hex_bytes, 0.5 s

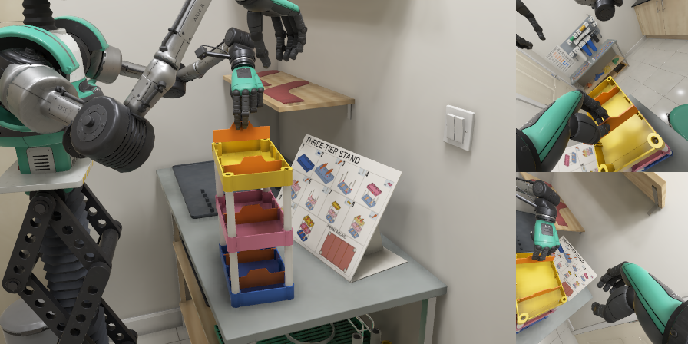R 26 119 950, 10 99 12, 65 -16 74, 29, tips 15 25 124, 21 69 125, 4 69 125, -12 70 122, -28 72 109. L -52 304 1181, 0 100 -8, -12 8 99, 0, tips 15 -38 124, 24 -53 125, 6 -51 125, -10 -43 56, -22 -42 50. Base. Camera 694, -1 34 94, 100 4 0

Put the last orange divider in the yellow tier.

800800800800800800B098008008008008008008008008008008008008008008007FC7CD81480280081BFFF800800800800800800800800800800800800800800800800800800
